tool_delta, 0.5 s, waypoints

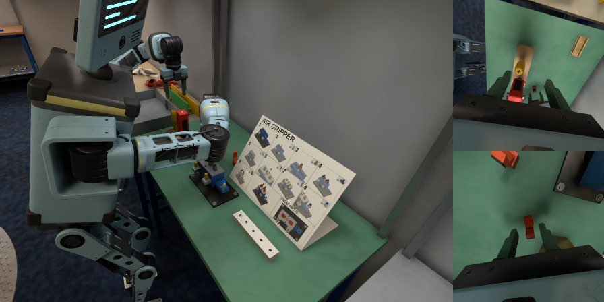R -49 653 964, -1 100 0, -50 -1 -87, 44. L -216 463 1074, 0 100 0, 84 0 54, 69. Base. Camera 1578, 2 58 81, 100 -3 0

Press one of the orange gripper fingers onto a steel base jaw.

R500501557500500501500 L500500500500500500500 B500500500
